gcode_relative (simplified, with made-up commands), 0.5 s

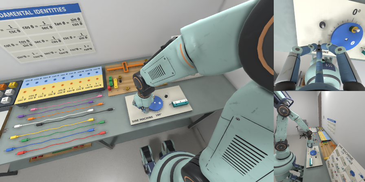R 289 101 71, 0 0 -100, -35 -94 0, 13, tips 0 -15 146, 12 7 146, -13 7 146. Base. Camera 45 194 635, 53 -13 -84, -24 -97 0

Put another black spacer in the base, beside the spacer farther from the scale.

G91 G1 X-0.2 Y0.0 Z-28.9 A0.0 B0.0 C0.0 S0.1
